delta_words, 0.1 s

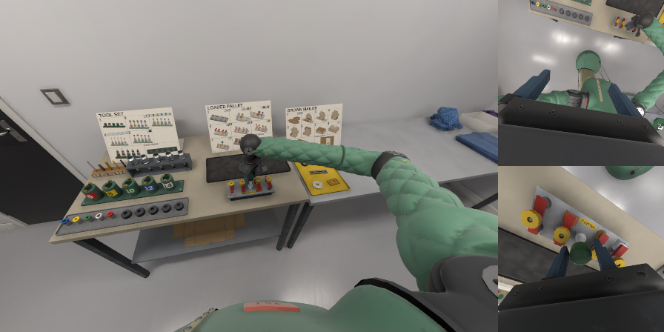R 9 627 533, 0 100 0, -60 0 -80, 47. L -320 -131 226, 0 100 0, 98 0 17, 110. Base. Head -10 45. Camera 739, 0 71 70, 100 0 0

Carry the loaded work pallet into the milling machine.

R up 1 ccw 25 L right 0 B500500500
